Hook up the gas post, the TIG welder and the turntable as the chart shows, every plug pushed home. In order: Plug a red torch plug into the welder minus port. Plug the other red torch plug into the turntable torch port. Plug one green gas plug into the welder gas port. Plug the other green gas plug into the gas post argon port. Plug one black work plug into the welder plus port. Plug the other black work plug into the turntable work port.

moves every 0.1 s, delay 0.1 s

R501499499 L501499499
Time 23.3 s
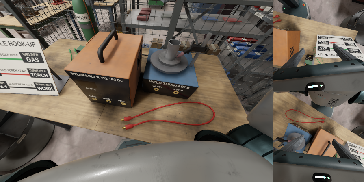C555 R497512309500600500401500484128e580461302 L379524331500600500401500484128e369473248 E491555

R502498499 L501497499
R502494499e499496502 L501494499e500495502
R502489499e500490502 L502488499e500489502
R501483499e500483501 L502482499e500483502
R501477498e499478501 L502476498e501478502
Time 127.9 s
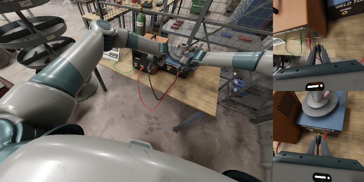C555 R593642407501580559586529459020e631547299 L531640408488588545585533459020e462547354 E514555

R461547527515511507500e469568516 L485550507504505507500
R463546525514511506500e466571512 L486547506504505507500
R469541520512510505500e467565508 L488540505504504506500
R477533515510508504500e470553506 L491531504503504505500
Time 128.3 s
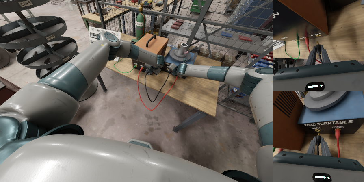C555 R580658416502571571578543455020e622568305 L526658411483585550579542456020e465559353 E514555

R487520508507505502500 L494518502
R495508503504503501500
hold
hold
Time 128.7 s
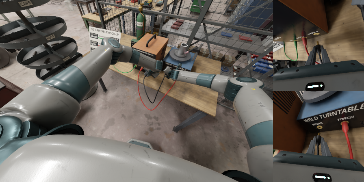C555 R575665419505565575574548453020e615581305 L525665412482583552576545454020e467564352 E514555

hold
R500499500
hold
hold
hold
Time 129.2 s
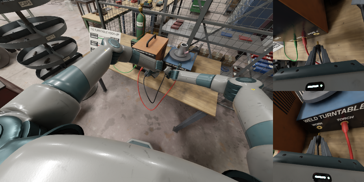C555 R575665420505565576574548453020e615582306 L525665412482583552577545454020e467564352 E514555

R500499499 L500499498
hold
hold
R500498499 L500498499
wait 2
R501498504 L502498504501500500500
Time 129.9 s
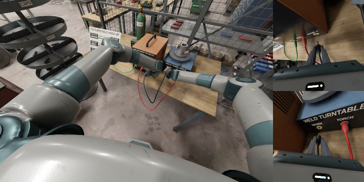C555 R576665420505565576574548453020e615582306 L525665412482583552577545454020e468565352 E514555

R504498509501500499500 L504498509
R505499512 L506498512
R505499512 L506499512501500499500
R505499511501500500500 L506499511
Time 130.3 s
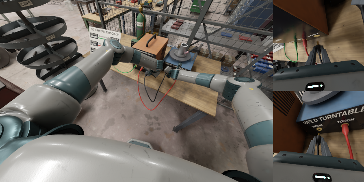C555 R577665422505565576574548454020e613582306 L526664414482583553577546455020e470565352 E514555

R505498510 L505499510
R505498508 L505498508
R503498505 L504498506
R503498504 L503498504
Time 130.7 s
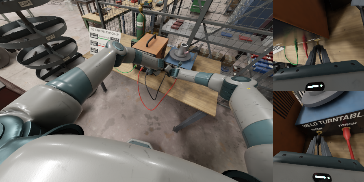C555 R579665426505565576574549454020e611582308 L529664418482583553577545455020e472567351 E514555

R502498504 L502498504
R502498504 L501499503
R502498503 L502498503
hold
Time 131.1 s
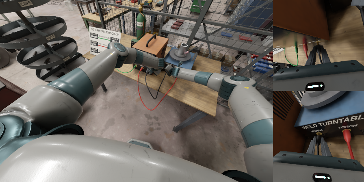C555 R580665428505565576574549454020e610582308 L530664420482583553577545455020e474568350 E514555

R501498501 L501498501
hold
hold
R504498505e492498505 L503498505
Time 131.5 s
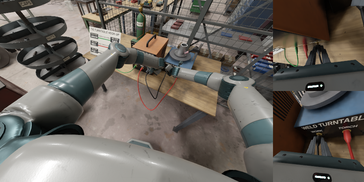C555 R580665428505565576574548454020e610582309 L530664421482583553577545455020e475569350 E514555

R506498509 L506498509
R508498512 L507498512
R508498512 L507498512
R508498513 L507498512
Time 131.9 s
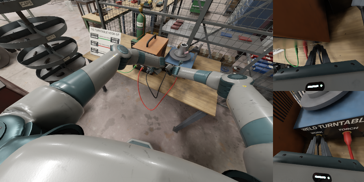C555 R582665431505565576574548454020e609581311 L531664423481583552577545455020e478570349 E514555

R508498513502501499500 L507498512
L506498510
R506498509 L505498509
R502498502 L502498502
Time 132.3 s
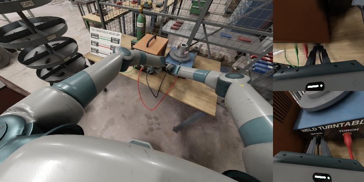C555 R583665433505566575574548453020e607581313 L532665425480584551577546455020e481572349 E514555

R498498496 L498498496
R497498495 L497498494
R497498495
hold
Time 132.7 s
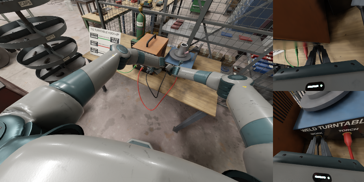C555 R581665430506564576574549454020e608582309 L531664422482583553577546455020e477570348 E514555

hold
hold
R499497497 L498497497 B500500500
hold
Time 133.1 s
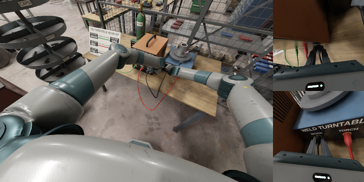C555 R581665430506564577574549454020e609582308 L531664422482583554577546455020e476569348 E514555

hold
hold
R499497497500500500518 L499497497500500500518
hold
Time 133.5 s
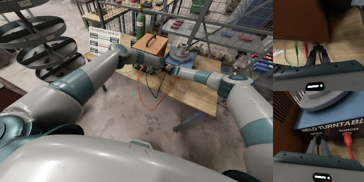C555 R581665430505564576574549454020e609582308 L531664422482583553577545455020e475569349 E514555

hold
hold
R498499496 L498498497
R496495487 L498492489
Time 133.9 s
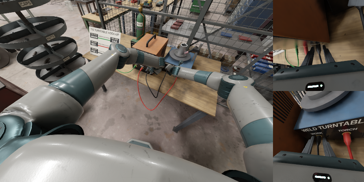C555 R581665430505564577574549454038e609582309 L531664422482583553577545455038e476569349 E514555

R494488478 L495482479
R494481472499499500500 L488471469
R496476472498499501504e523482491 L478464465501500500504
R501473476497498502500e523475492 L467460465
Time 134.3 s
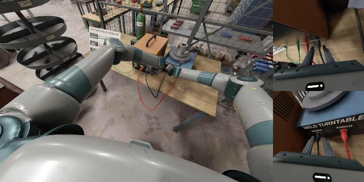C555 R580661423505565576574548454039e614580306 L529658415482583554577546455038e471564351 E514555

R504468479496497503515e524470491 L464458469500500500515
R507459479495495504500e526461491 L472454474
R504452476496495504512e528457487 L490452479499501500513
R497451472 L513453484
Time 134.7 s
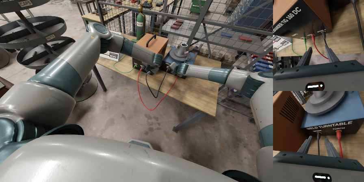C555 R581650416500568573574549455069e624571302 L519644405483582555577546455070e457551355 E514555

R491456470500499501500 L527458487499500500500
R487466473502500500500 L524466488
R488476480502501499500 L514475490
R491486489 L504485493
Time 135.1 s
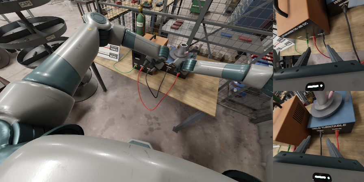C555 R579636407498567574574550456069e632561297 L526631401483582554577545455071e458542355 E514555

hold
hold
hold
hold
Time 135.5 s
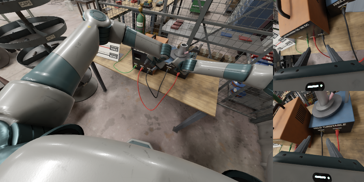C555 R578634405499567574574550456069e633560296 L527628400483583554577545454071e459540355 E514555

hold
hold
R499498499
hold
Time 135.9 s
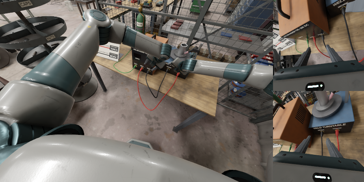C555 R577634405499567574574550456069e633560296 L527628400483583554577545454071e459540355 E514555

hold
hold
hold
hold
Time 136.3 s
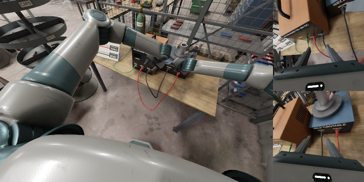C555 R577634405499567574574550456069e633560296 L527628400483583554577545454071e459540355 E514555

hold
